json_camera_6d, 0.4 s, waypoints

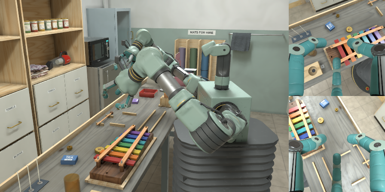R -123 -140 1516, -50 82 -29, -36 11 93, 45, tips 0 -31 147, 27 16 146, -26 15 147. L -109 5 1026, -53 49 69, 35 -61 71, 46, tips 0 31 146, 27 -15 146, -26 -16 146. Base. Camera 665, -1 -95 -30
{"right": {"position": [-0.123, -0.140, 1.516], "rotation": [-0.791, -0.563, -0.241, -0.358, 0.106, 0.928], "gripper": 0.045, "thumb": [0.000, -0.031, 0.147], "index": [0.027, 0.016, 0.146], "middle": [-0.026, 0.015, 0.147]}, "left": {"position": [-0.109, 0.005, 1.026], "rotation": [-0.769, -0.621, -0.156, 0.353, -0.615, 0.705], "gripper": 0.046, "thumb": [0.000, 0.031, 0.146], "index": [0.027, -0.015, 0.146], "middle": [-0.026, -0.016, 0.146]}, "base": [0.000, 0.000, 0.000]}

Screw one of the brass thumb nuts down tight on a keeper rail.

{"right": {"position": [-0.147, -0.091, 1.684], "rotation": [-0.947, -0.318, 0.046, 0.026, 0.069, 0.997], "gripper": 0.046, "thumb": [0.000, -0.032, 0.146], "index": [0.026, 0.016, 0.146], "middle": [-0.026, 0.015, 0.147]}, "left": {"position": [-0.109, 0.005, 1.026], "rotation": [-0.769, -0.620, -0.156, 0.353, -0.616, 0.705], "gripper": 0.046, "thumb": [0.000, 0.031, 0.146], "index": [0.026, -0.016, 0.146], "middle": [-0.027, -0.016, 0.146]}, "base": [0.000, 0.000, 0.000]}
